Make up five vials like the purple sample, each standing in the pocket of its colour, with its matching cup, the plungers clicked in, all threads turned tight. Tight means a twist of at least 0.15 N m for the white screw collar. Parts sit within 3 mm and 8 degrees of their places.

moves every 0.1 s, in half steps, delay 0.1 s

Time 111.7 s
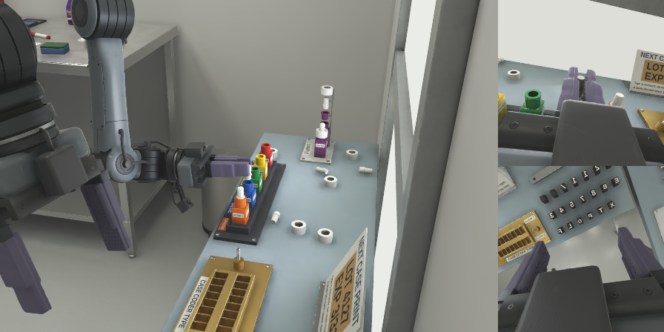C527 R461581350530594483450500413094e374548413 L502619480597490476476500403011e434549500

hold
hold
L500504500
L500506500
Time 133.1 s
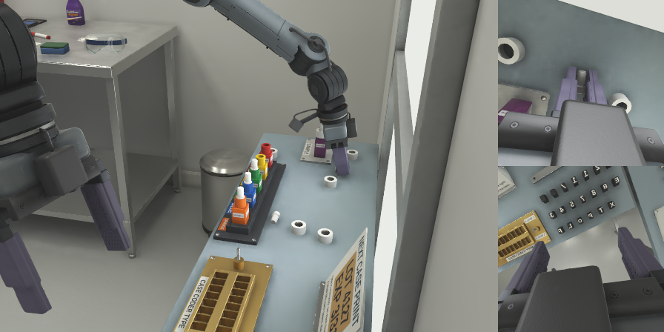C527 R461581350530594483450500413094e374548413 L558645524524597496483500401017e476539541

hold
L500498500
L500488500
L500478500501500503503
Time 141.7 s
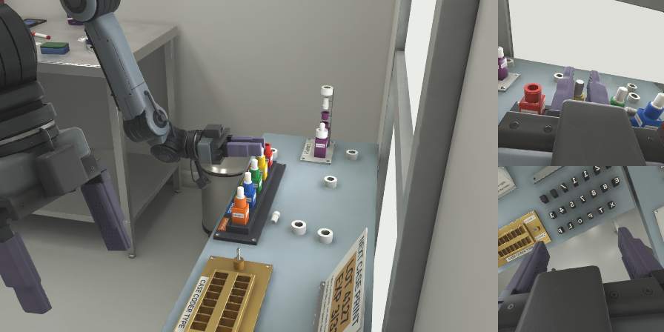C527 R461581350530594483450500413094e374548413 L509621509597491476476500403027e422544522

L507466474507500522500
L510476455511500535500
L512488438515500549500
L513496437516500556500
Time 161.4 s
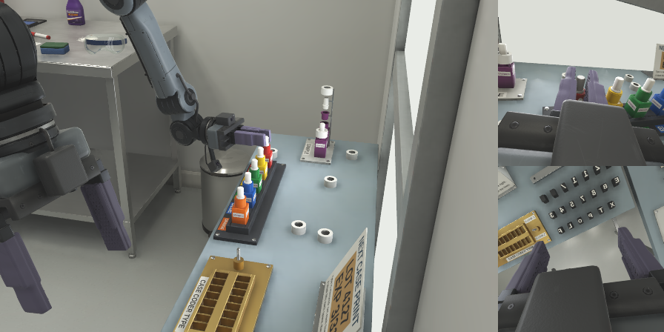C527 R461581350530594483450500413094e374548413 L513623523587490452452500412021e436543538

L501486498
L499474497500500500519
L499468488501500507500
L507468470502500517500
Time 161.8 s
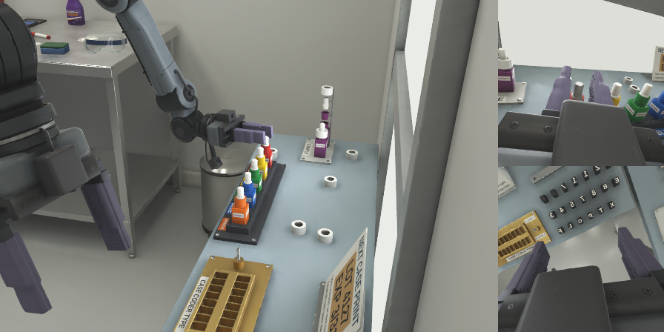C527 R461581350530594483450500413094e374548413 L513619522587491452452500412040e428540540

L512476443507500531500
L517486421510498546500
L518492417511498553500
L517498423512496554500
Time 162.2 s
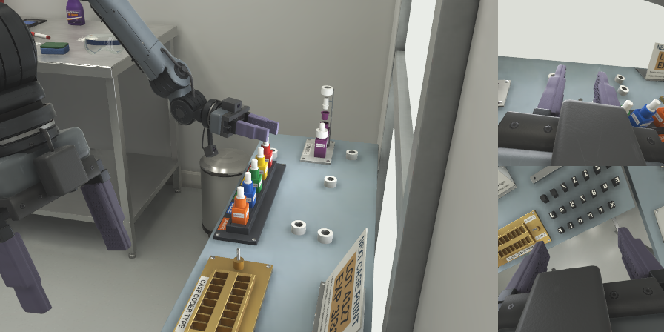C527 R461581350530594483450500413094e374548413 L515615511587513453453493412040e414535539

L516502430512494554500
L514506430512494554500
L515510433514492555500
L515512436516490556500
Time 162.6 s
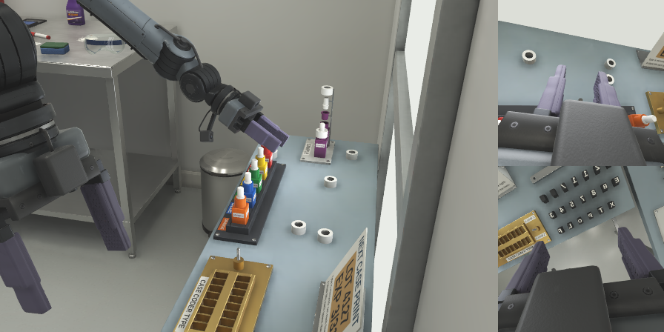C527 R461581350530594483450500413094e374548413 L520615493573555460464482409040e408535532

L513516437517488554500
L514518439518488552500
L513522437518486552500
L513530437520484553500
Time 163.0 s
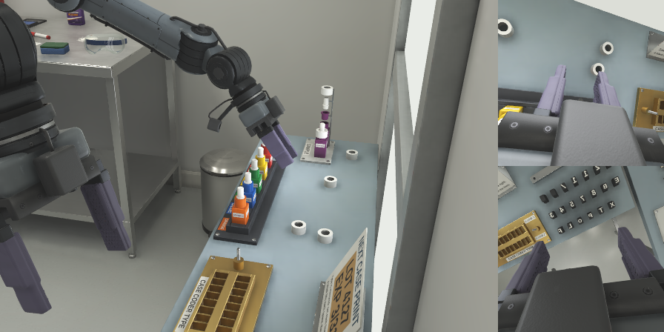C527 R461581350530594483450500413094e374548413 L523619479548584475480482404040e419544520

L511542436521484551500
L512550443522486550500
L509562462522486545500
L504568479520488535500
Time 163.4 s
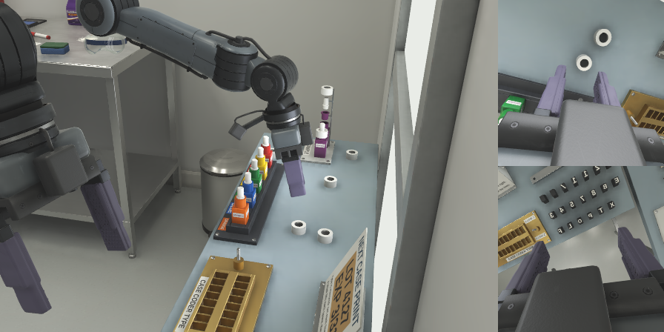C527 R461581350530594483450500413094e374548413 L525627467518598490495491401040e436550510

L499556493511494522500
L498538499504498509500
L499520502
hold
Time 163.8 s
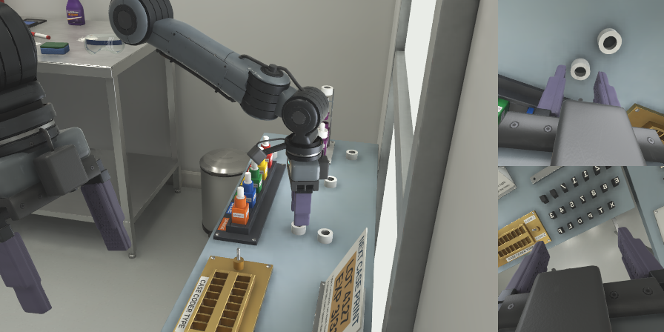C527 R461581350530594483450500413094e374548413 L526639464500600500502500400040e451551503

L500498500500500500500
hold
L500502500
L500514500
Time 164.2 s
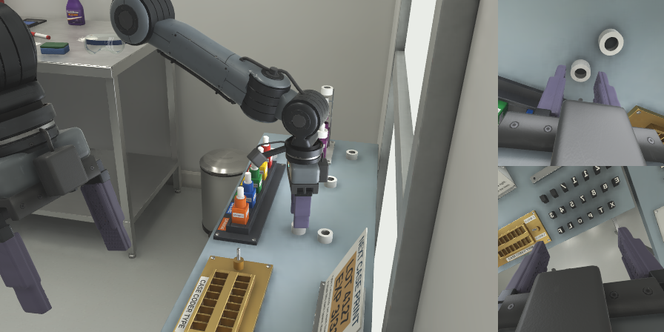C527 R461581350530594483450500413094e374548413 L526639464500600500502500400040e451551503

L500524500
L498524499
L497520501499500502500
L498512499
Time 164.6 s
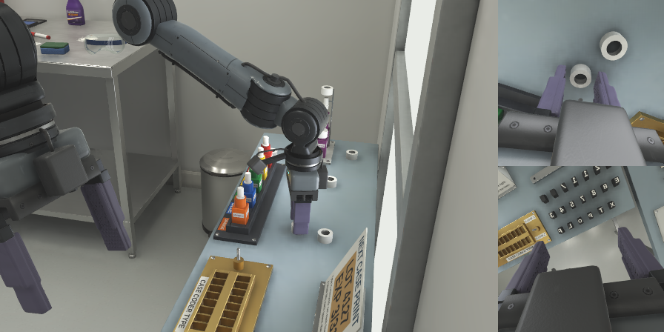C527 R461581350530594483450500413094e374548413 L526644464500600501502501400040e453551502

hold
L500500500
L499500502500500500475
hold
hold
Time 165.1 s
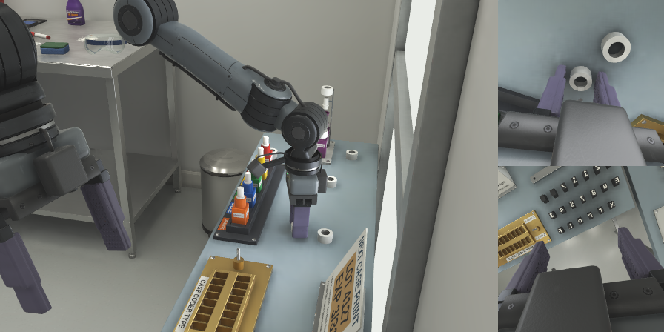C527 R461581350530594483450500413094e374548413 L526645464500600500502500400040e453551501

hold
hold
hold
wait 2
L500486500500498500500
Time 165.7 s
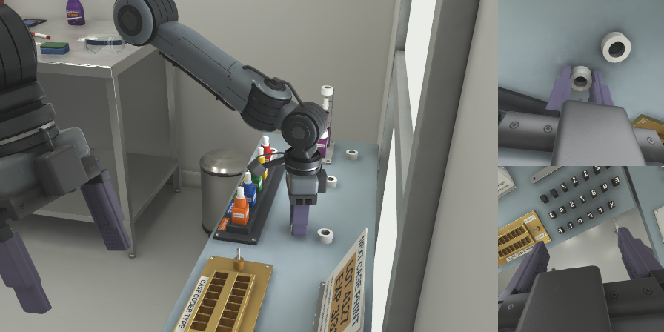C527 R461581350530594483450500413094e374548413 L526645464500600500502500400027e453551501

L500466500502496501500
L496440500504490502500
L488420501503482504500
L472412501504474505500
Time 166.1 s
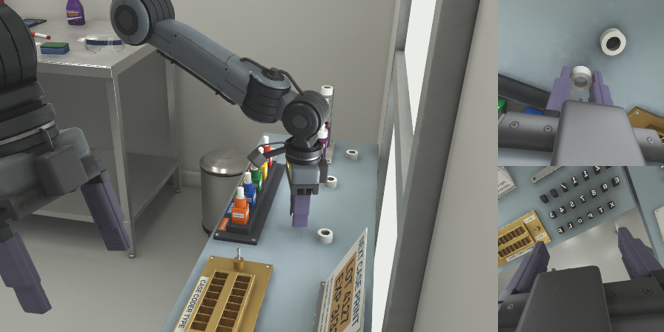C527 R461581350530594483450500413094e374548413 L525637464499600501506501400027e451551503

L456414502506470505500
L435430504508470506500
L417450504508470506500
L408476504506472505500
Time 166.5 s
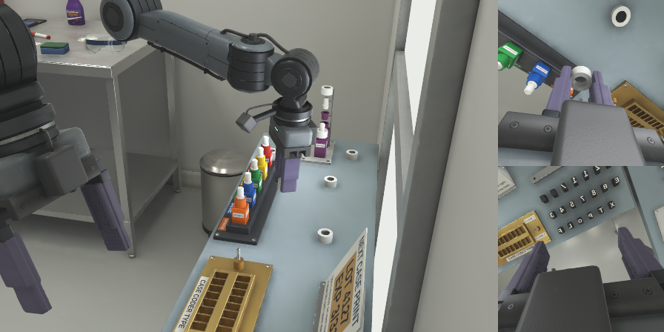C527 R461581350530594483450500413094e374548413 L516619464495600504527505404027e444551510

L411498506504476505500
L437522503503484504500
L470540502502492501500
L489542499
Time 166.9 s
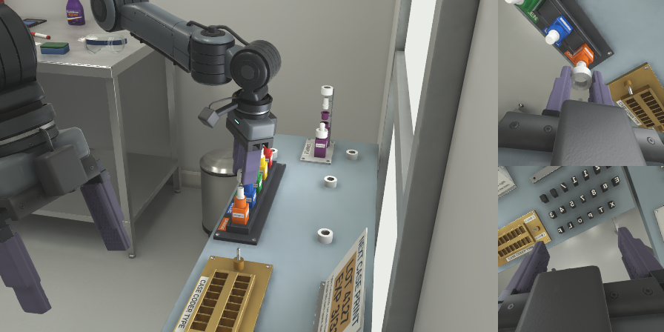C527 R461581350530594483450500413094e374548413 L498619465491599507543510410027e436549518

L497536501
L500520500500500500500
hold
hold
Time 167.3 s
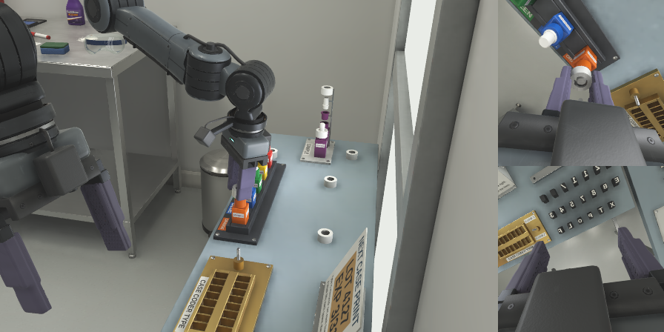C527 R461581350530594483450500413094e374548413 L497626465491599507544510411027e435549516

hold
L503500499
hold
L503502499
L501504498
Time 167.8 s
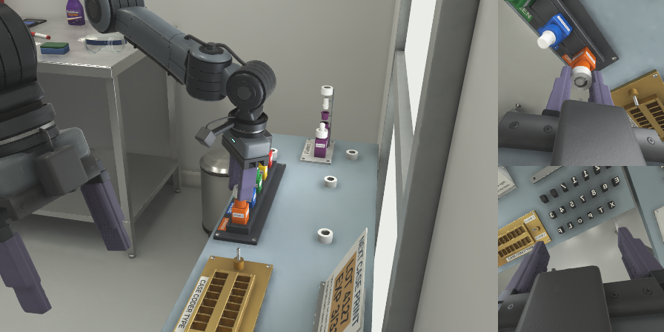C527 R461581350530594483450500413094e374548413 L497625465491599507544510411027e435549516

L501506498
L500506500
L499504502
L496504503
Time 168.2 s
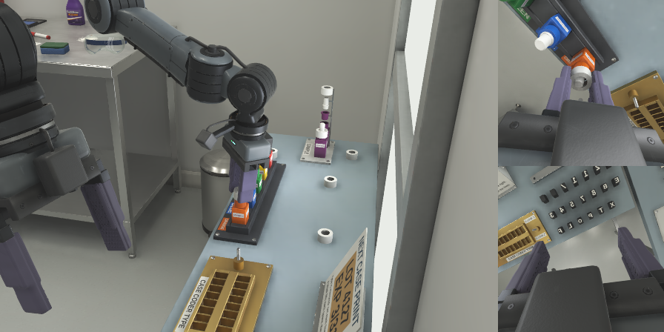C527 R461581350530594483450500413094e374548413 L498627465491599507544510411027e436549515

L497504501
L500504500
hold
L500502500
